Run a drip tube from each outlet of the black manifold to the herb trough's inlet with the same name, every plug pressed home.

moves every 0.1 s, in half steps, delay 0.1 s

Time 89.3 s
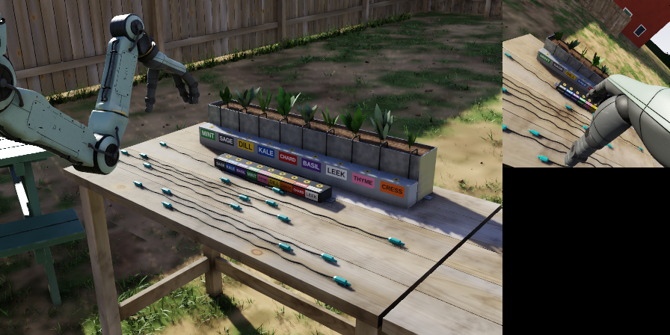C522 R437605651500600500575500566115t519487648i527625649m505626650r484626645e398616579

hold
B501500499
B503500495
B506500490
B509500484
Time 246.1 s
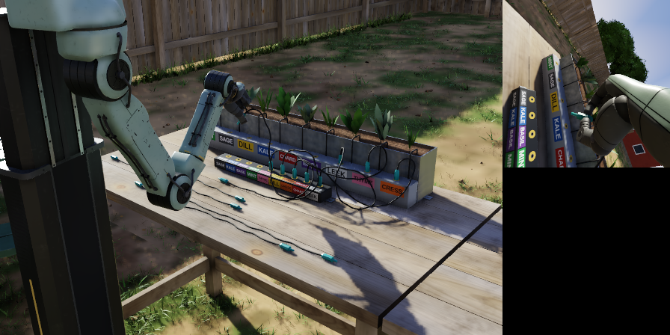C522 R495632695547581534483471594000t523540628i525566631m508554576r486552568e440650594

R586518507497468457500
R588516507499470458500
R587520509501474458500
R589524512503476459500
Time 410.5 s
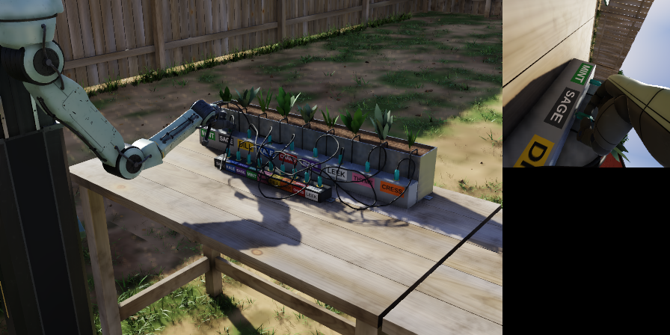C522 R479659755574543552441502581000t522541628i525566631m508554575r486552567e401645639

R499546497t504525485
R500550500
hold
R498544499
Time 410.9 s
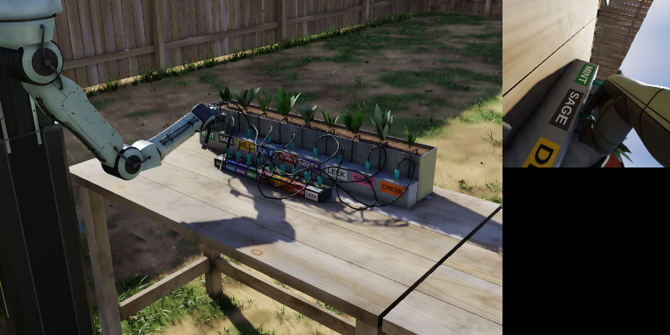C522 R479661755574542553441502581000t519542627i524567631m508554575r486552567e401645638

hold
hold
R497520501t505519491i504480487
R497504501t502507497i501492496
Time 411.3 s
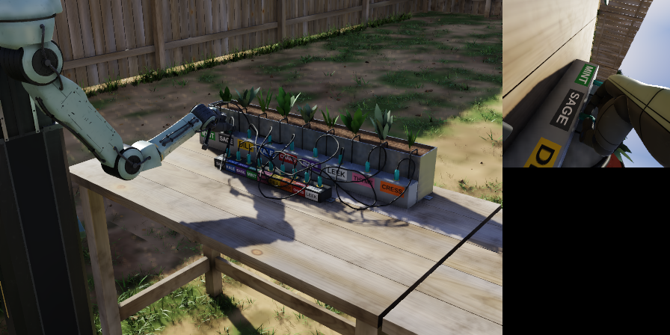C522 R479661755574542553441501581000t518542627i524567632m508554575r486552567e401645638

R496500501t500499500i500500499
R496500499i500501500
R494500498i500501500
R493498496t500500499i500501500
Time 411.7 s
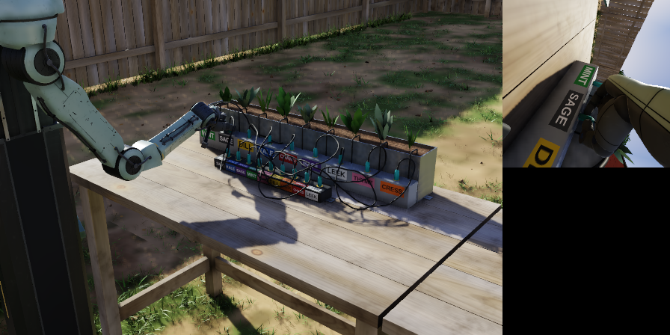C522 R479661755573544552441503581002t518540628i524568632m508554575r486552567e401645638

R486496491t500497499i499503499
R478492484t501493499i499508499m500499504r500499503
R466478474t503490501i499511499m500499507r500499506
R456462467t503490502i499512500m500501508r500499506
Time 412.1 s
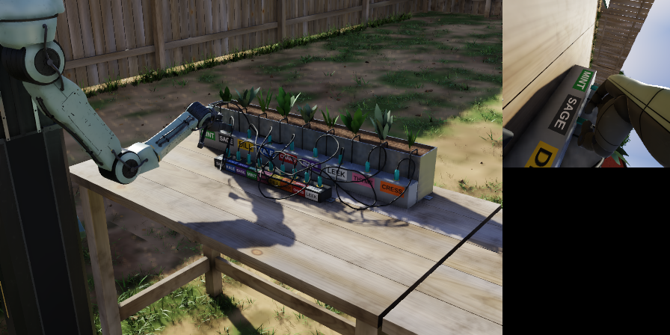C522 R475660752573544552441503581009t519535627i524573631m508553578r486551569e398647636

R446452458t502490501i499511499m500500507r500499507
R441442449500498500500t500490506i499510500m500500506r500499506
R435442439t498490511i498510505m500499505r500498505
R432448432500498500500t496491514i497507508r500499503
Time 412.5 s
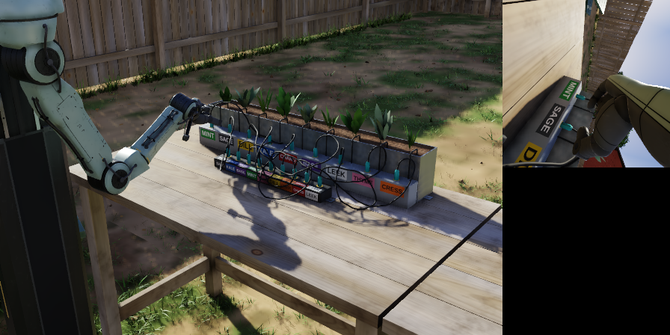C522 R462648742573543553440503580029t521522632i522588631m508553587r486549578e391652629

R430450429t498497506i498506508
R431452427t499499501
R431454427t500501498
R430454429t501500497
